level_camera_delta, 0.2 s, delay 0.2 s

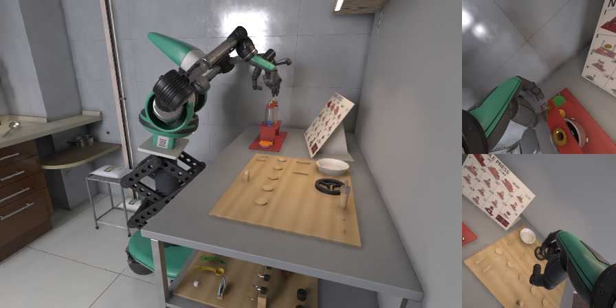R 137 120 1018, 6 100 0, 100 -6 -5, 17, tips 17 24 106, 17 70 108, 6 43 74, -10 40 66, -21 39 59. L 246 189 1486, 1 100 -2, -39 -1 -92, 28, tips 15 -25 125, 24 -68 126, 6 -68 125, -9 -40 66, -22 -39 60. Base. Camera 447, 0 35 94, 100 0 0

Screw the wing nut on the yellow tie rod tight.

R500500500500500500501t500500500i500499500m500500500l500500500 L500501500501445501499t500499500i500500500m500501500r500500500l500500500 B500500500
